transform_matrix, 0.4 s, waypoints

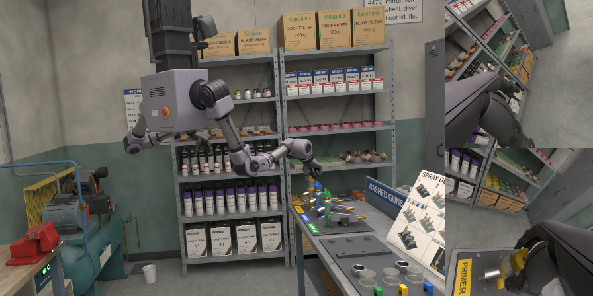R 577 -276 143, 0 -1 -100, 98 21 -1, 47, tips 15 15 125, 23 77 125, 5 78 126, -11 40 66, -27 37 59. L 400 362 283, 0 0 -100, -100 0 0, 96, tips 15 12 123, 26 -105 124, 5 -106 125, -16 -106 122, -40 -102 103. Base. Camera -892 -1358 583, 64 76 -13, 76 -65 -8
right matrix: -0.209 0.978 -0.005 0.577 0.978 0.209 -0.011 -0.276 -0.010 -0.007 -1.000 0.143; gripper: 0.047; thumb: 0.015 0.015 0.125; index: 0.023 0.077 0.125; middle: 0.005 0.078 0.126; ring: -0.011 0.040 0.066; little: -0.027 0.037 0.059
left matrix: 0.000 -1.000 0.000 0.400 -1.000 0.000 -0.001 0.362 0.001 0.000 -1.000 0.283; gripper: 0.096; thumb: 0.015 0.012 0.123; index: 0.026 -0.105 0.124; middle: 0.005 -0.106 0.125; ring: -0.016 -0.106 0.122; little: -0.040 -0.102 0.103
base: 0.000 0.000 0.000

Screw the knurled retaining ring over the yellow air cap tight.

right matrix: -0.854 0.521 -0.002 0.577 0.521 0.854 0.000 -0.276 0.002 -0.001 -1.000 0.144; thumb: 0.015 0.016 0.125; ring: -0.012 0.040 0.066; little: -0.027 0.038 0.059
left matrix: 0.000 -1.000 0.000 0.401 -1.000 0.000 0.000 0.362 0.000 0.000 -1.000 0.283
